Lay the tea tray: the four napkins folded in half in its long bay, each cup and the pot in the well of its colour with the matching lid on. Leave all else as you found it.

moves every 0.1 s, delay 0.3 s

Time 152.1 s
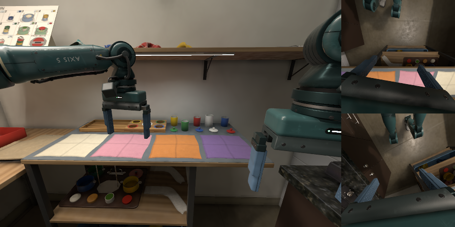C517 R551546292499600501403499525110e613505250 L471544341499600500403499525110e412503297 E514516

hold
E498510
E494535
E489568
E484598
E482612
E483609
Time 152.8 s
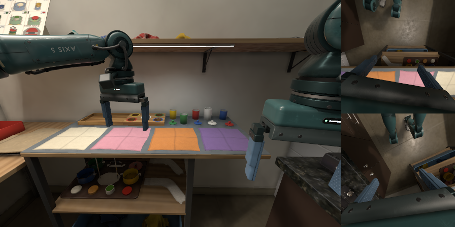C524 R549543293499600501403499523110e612502253 L469541341499600500403499523110e411500295 E513524

E486587
E491553
hold
hold
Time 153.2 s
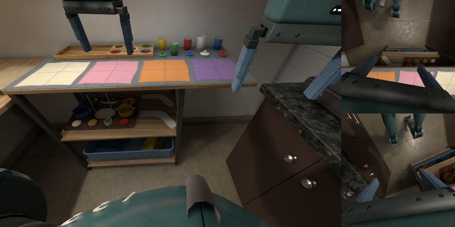C550 R545533300499600501401499516110e610492264 L461531342499600500401499516110e406491292 E509550

hold
hold
hold
hold
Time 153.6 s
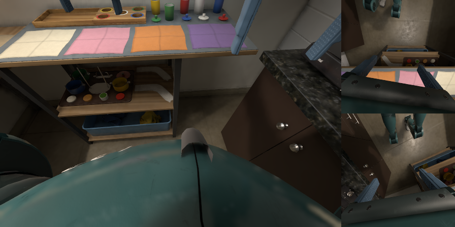C555 R543532302499600501401499514110e610491267 L459530342499600500401499515110e406489292 E508555

hold
R500496500e500496500 L500496500e500496500
R500489500e500489500 L500489500e500489500
R500483500e500483500 L500483500e500483500
R500478500e500480500 L500478500e500480500
R500474500e499478500 L500474500e501478500
R500475500e499478500 L500475500e501478500
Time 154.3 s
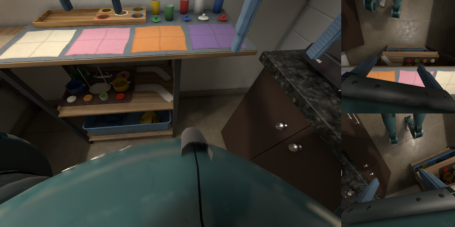C555 R543531302499600501401499514110e610491267 L459529342499600500401499515110e406489292 E508555

R500479500e500479500 L500479500e500479500
R500480500e500479500 L500480500e500479500
R500481500e500480500 L500481500e500480500
R500481500e500480500 L500481500e500480500
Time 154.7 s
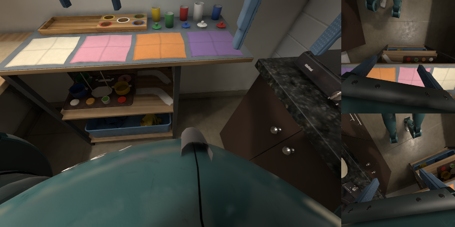C555 R543530302499600501401499514110e609490267 L459528342499600500401499515110e406489292 E508555

R500480500e500480500 L500480500e500480500
R500480500e500480500 L500479500e500480500
R500480500e500480500 L500480500e500480500
R500481500e500480500 L500481500e500480500
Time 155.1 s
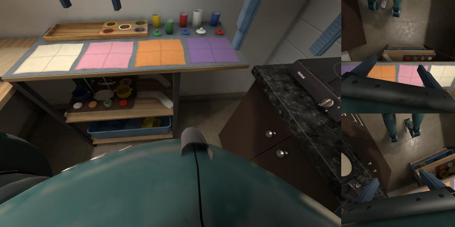C555 R543530302499600501401499514110e609489267 L459528342499600500401499515110e406487292 E508555

R500482500e500480500 L500482500e500480500
R500486500e501482500 L500486500e499481500
R500492500e501488501 L500492500e498488500
hold
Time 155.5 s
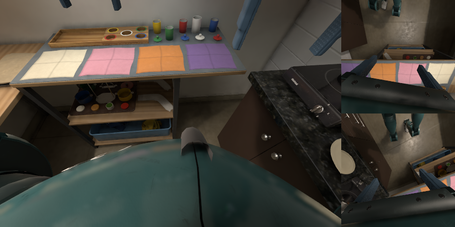C555 R543530302499600501401499514110e609490267 L459528342499600500401499515110e406489292 E508555

hold
hold
hold
hold
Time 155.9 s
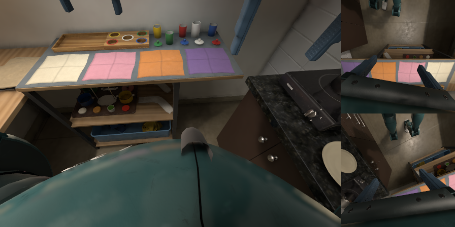C555 R543532302500600501401499514110e610491267 L459530342499600500401499515110e405489292 E508555

E509496
E532486
E564471
E595457
E615448
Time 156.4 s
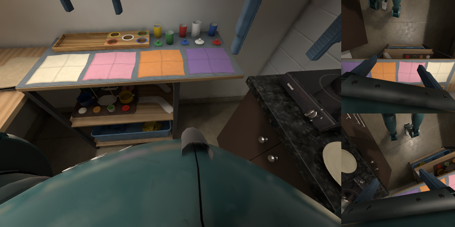C555 R544532301499600501401499515110e610491266 L460530343499600500401499515110e406489292 E508555

E617447
E601454
E569468
hold
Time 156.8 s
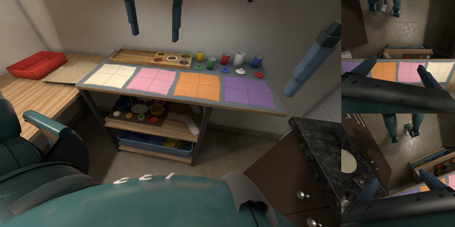C544 R568535276500600501416499554110e614494217 L509533348499600501416499554110e439493324 E532544

hold
hold
hold
hold
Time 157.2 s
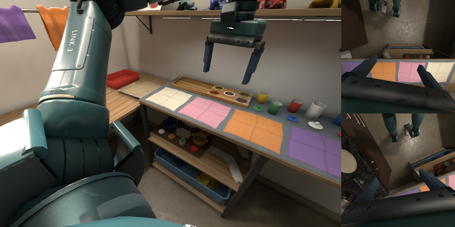C537 R579538254500600501435499576110e606497184 L542536340499600501435499576110e468495337 E549536

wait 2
E491501
E467502
E433503
E401504
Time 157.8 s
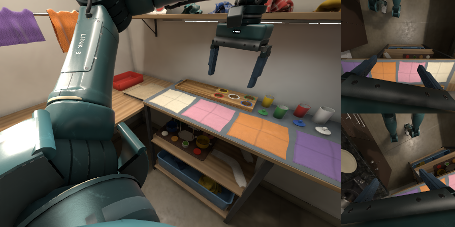C536 R579538253500600501435499576110e606497183 L543536340499600501436499577110e469496337 E550536

E379505
E371505
E380505
E403504
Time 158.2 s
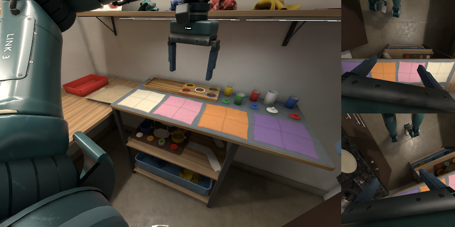C537 R565538279500600501412499548110e615497224 L501536347499600501412499548110e432495318 E529537

E438502
hold
hold
hold
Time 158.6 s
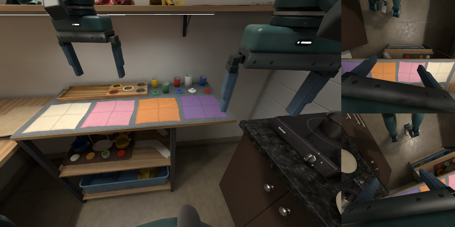C538 R536538302499600500400499504110e606497274 L449535334499600500400499505110e400495279 E502538

hold
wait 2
R501502501500504500500 L501502500500496500500
R501504503500508500500 L502504500500492500500
R501505505500512500500 L503506500500488500500
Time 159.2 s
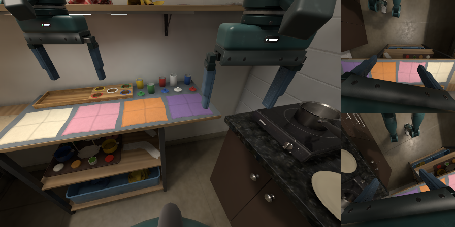C538 R533538303499600500400499500110e604497278 L444535332499600500400499501110e398495274 E500538

R502507505500516500496 L503507500500484500496
R502508505500517500500 L504508500500483500500
R502508506500517500495 L504508501500483500497
R502508506500517500500e499497497 L503508501500483500500e503496499
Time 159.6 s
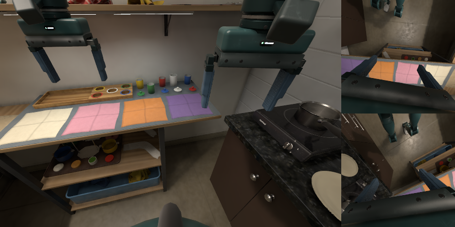C538 R534539305499600500401499515110e604497278 L445538332499600500401499486110e398495274 E500538

R502508506500518500500 L503509501500483500500
R501508505500518500500 L504508500500483500500e500502502
R502508506500517500497 L504508500500482500497e498506504
R502508506500517500500 L503508501500482500500
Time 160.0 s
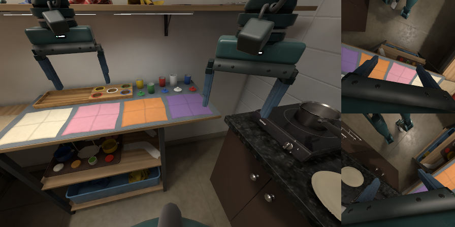C538 R535543307499600500409499541104e604496277 L447541332499600500408499460103e400494274 E500538

R502507506500517500500 L503508501500483499500
R502507506500517500500 L504508500500484500500
R501508506500517500497 L504509500500483500496
R502508506500517500500e498497499 L504508500500483500500
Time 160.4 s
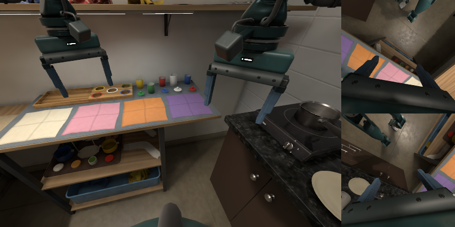C538 R535546310499600500421499561101e604496277 L448544332499600500420499439100e399495276 E500538

R502508506500517500500e498496498 L503508500500483500500e500502503
R501508505501517500500 L503508500500483500500e498506505
R501508505500517499496 L503508501500483499497e497507505
R502508506500517500500 L504508501500483500500e499504504
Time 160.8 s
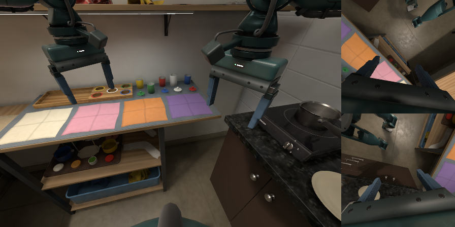C538 R536550313499600500442500582098e603495277 L450549333499600500442499419096e400495277 E500538

R502508506500517500500 L504508501500483500500e502500502
R502508505500517500500 L504509500500483500500e502499501
R502507506500517500497 L503508500500483500497e500502502
R502507506500517500500 L503508501500483500500
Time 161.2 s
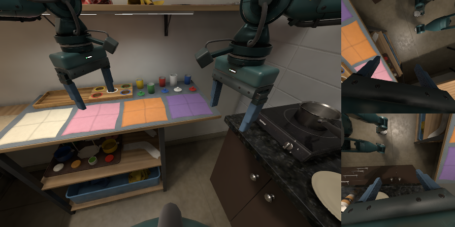C538 R537554315499600500466500594094e603495278 L452552333499600500465499406093e400497278 E500538

R502508506500517500500 L504508501500483500500
R502509505500517500500 L504508500500483500500e500503503
R501508505500517500496 L503509500500483500496e498507505
R501508506500517499500 L503509501500482500500e499505504
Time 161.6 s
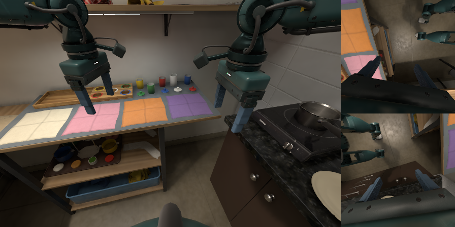C538 R538557318499600500492500600091e602495278 L453556333499600500491500400090e401497280 E500538

R502508506501517499500 L504508501500483500500e502501502
R502508506501517500500 L504508500500483500500
R502507505500517500497 L504508500500483500497
R502507506500517500500 L503508501500483500500
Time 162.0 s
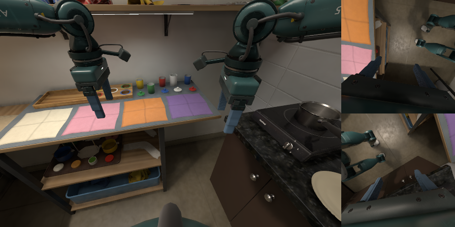C538 R538560320500600500516500599087e601494279 L454559333499600500515500401086e401499281 E500538

R502508506500517500500 L503508500500483500500e500503503
R502508506500517500500e499503504 L504508500500483499500e498506505
R501508505500517500496e501506506 L503508501500483500496e498507505
R502508506500518500500e501505505 L503508501500483500500
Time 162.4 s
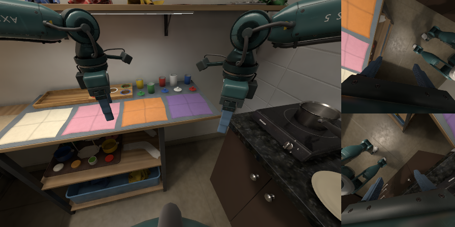C538 R539564323500600500541500591084e599494279 L456563334499600500541500409083e402498282 E500538

R502508506500518500500e500505504 L504509500500483500500
R502508505500517500500e500505504 L504508500500483500500
R502508506501517500497e501506505 L504508501500483500497e501503504
R502508506501517499500e500505505 L503508501500483500500
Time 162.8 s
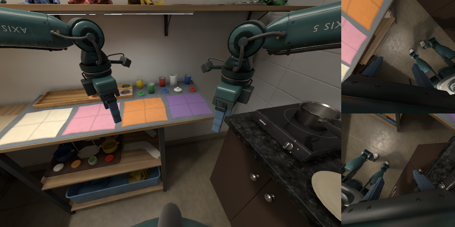C538 R540567325500600500564500577080e599496281 L457567334500600500563500422079e402501284 E500538

R501508506500517500500e500506505 L503509500500483500500
R501508506500517500500e500505505 L504508500500483500500e501504504
R502508505500517500497e500506505 L504508500500483500497e498509505
R502508506500517500500e500505504 L503509501500482500500
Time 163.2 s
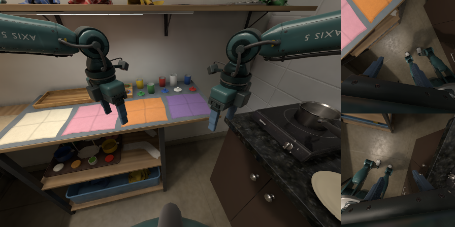C538 R541571328500600500584500554077e599499284 L459571334500600500583500445076e404501286 E500538

R502507506500517500500e500506505 L503508501500482500500
R502508505500517499500e500506505 L504507500500483500500
R502508505500517499497e500507505 L504508500500484500497
R501507505500514500500 L502507501500486500500
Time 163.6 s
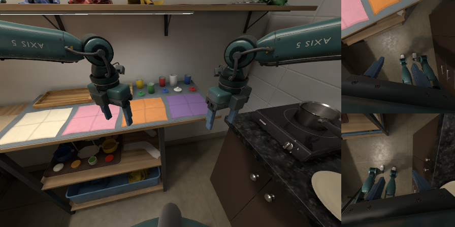C538 R542575331500600500595500530074e599501286 L461575334499600500595501469073e404503288 E500538

R501505504500511500500 L502505501500489499500e499505503
R501503503500508500500 L501504500500492500500e498506503
R500502502501505500500 L501503500500494500500e500502501
R500502501501503500500
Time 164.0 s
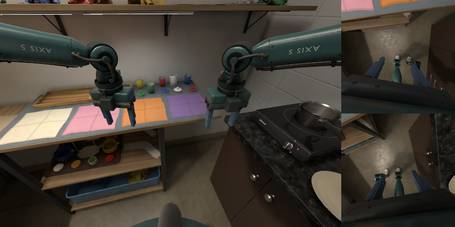C538 R542578333500600500600500507071e599503288 L462578334500600500600500492070e405503289 E500538

R501500500500501500500
hold
R500500500
hold
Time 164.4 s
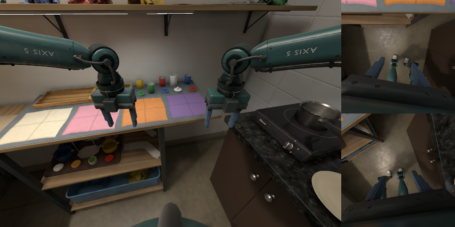C538 R543579334500600500600500499071e599503288 L463579334500600500600500499070e406504289 E500538

B505499502
B515496505
B525493509
B535490512
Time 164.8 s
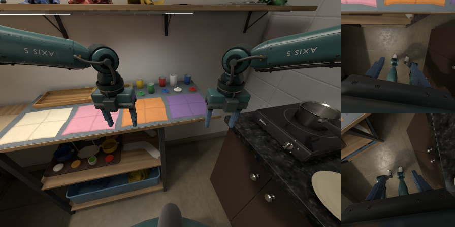C538 R543579334500600500600500499071e599503288 L463578335500600500600500499070e406504290 E500538

L500501501 B543488515
B550487517
B556485519
B560484521
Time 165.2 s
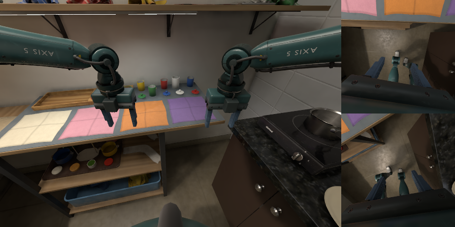C538 R543579334500600500600500499071e599503288 L463578335500600500600500499070e406504290 E500538

B562484522
B563484523
B562484522
B560484521
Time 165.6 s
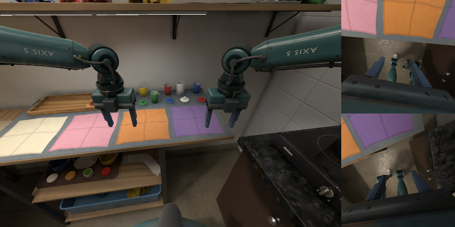C538 R543579334500600500600500499071e599503288 L463579334500600500600500499070e405504289 E500538

B556485520
B550487518
B543489515
B534491512
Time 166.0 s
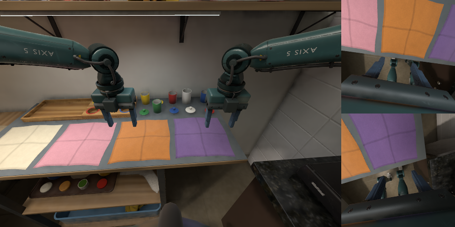C538 R543579334500600500600500499071e598503284 L463579334500600500600500499070e405504287 E500538

B525493509
B515495505
hold
hold
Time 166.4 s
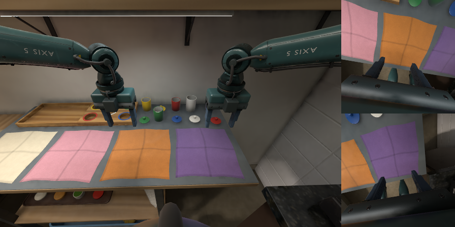C538 R543579334500600500600500499071e599503286 L463579334500600500600500499070e405504288 E500538

hold
hold
hold
R500500500
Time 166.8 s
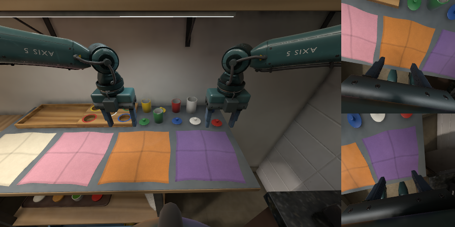C538 R543579334500600500600500499071e599503288 L463579334500600500600500499070e406504290 E500538

hold
hold
R500500500500501500497 L501500500500499500497
R502500500500504500500 L504500500500496500497
R504500501500507500497e504504500 L509500501500493500500
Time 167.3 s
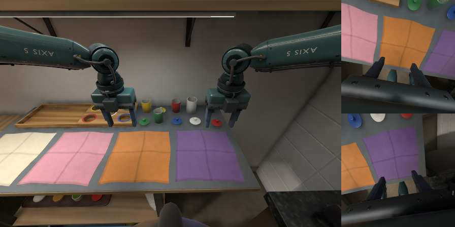C538 R543579334500600500600500499071e599503288 L463579334500600500600500499070e406504289 E500538

R506501501500512500500e506505499 L514500502500489500500
R508501501500516500497e507505498 L519501502500485500500
R509501501500517500500e506504498 L520501502500483500495
R508502501500518500497e506505499 L520501502500483500493
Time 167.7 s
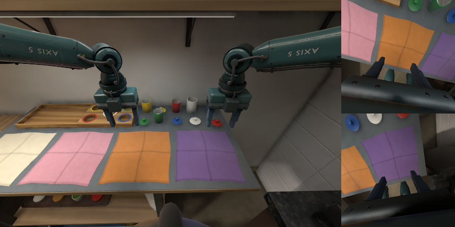C538 R544579334500600500599500488066e600504288 L466579335500600500599500510067e409503291 E500538

R508503501500518499500e506505499 L520502502500483500500
R508503501500517499500e506505498 L520503502500483499497
R508503501500517500500e506505498 L519503502500483499500
R508503502500518500495e507506498 L519503501500484500500
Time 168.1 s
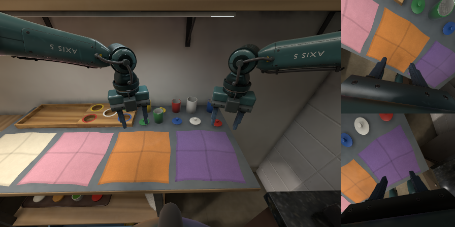C538 R548580335500600500592500462060e603506287 L475579335499600500593501536060e417501294 E500538

R509504502500518500500 L520504502500484500500
R509506501500517500497 L521506502500483500495
R508506501500517500500e507506498 L520506502500483500500
R508507501500517500500e508510499 L520507502500483500500
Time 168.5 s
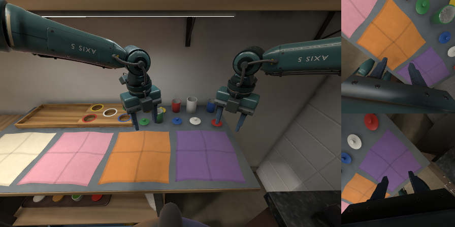C538 R552581335500600500578500438055e606508286 L484581336500600500581500558057e426500296 E500538

R509508501500517499500e507508499 L520508502500483500500
R509509501500518499496 L521509501500483500495
R508510501501518500500e506508499 L521510501500483499500
R508512500500517500500e508513499 L520512501500484499500
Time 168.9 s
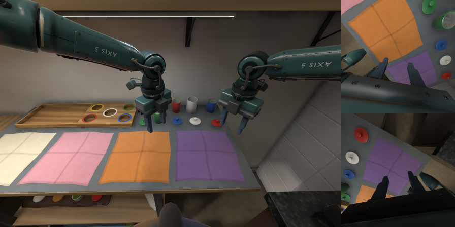C538 R555584336500600500559500420052e609512285 L493584337499600500563500578052e435500299 E500538

R508515501500517500500 L520515502500484500500e519510507
R509517501500517500496 L520517502499483500497e518515509
R509520501500517499500e505512500 L521520501500483500500e520515508
R508523500500517499500e507518501 L521523501500483500500
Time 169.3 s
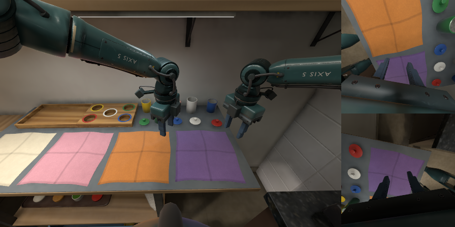C538 R559589336500600500539500408048e611515285 L501589337500600500544500590047e442501300 E500538

R508528500500517500500 L521529501500483500500
R508533500500516500500 L520533501500484500500
R506533500501511500500 L514533500500489500500
R503529500501506500500e503520503 L507529500500495500500e509520506
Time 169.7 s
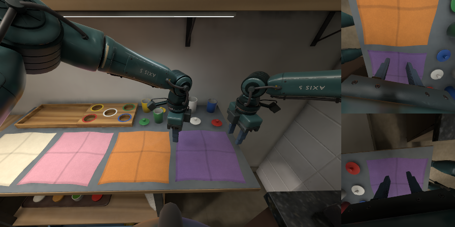C538 R563600336500600499509499400044e614522286 L511600338500600500515500599044e454510304 E500538

R501523500500503500500e502519503 L503523500501497499500e501519507
R501516500 L502516500e499514505
R500508500 L501508500
L500502500500500500500
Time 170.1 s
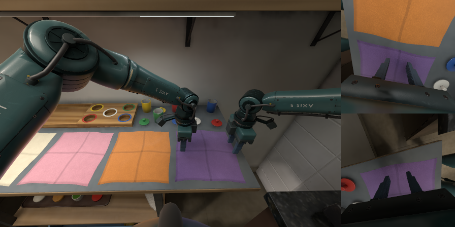C538 R565613336500600500497500400044e614530287 L516613338500600500503500600044e460519307 E500538

hold
hold
R500503500 L500503500
R499506501 L500506499
R499508501 L500508499
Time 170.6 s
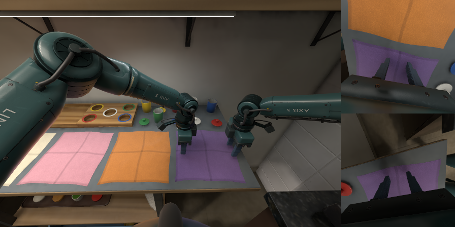C538 R565615336500600500497500400044e614531288 L516615338500600500503500600044e460520308 E500538

R499508500 L500508499
R498508500500501500500 L500508499
R498507501 L500507499e499506502
L500504500e498505502
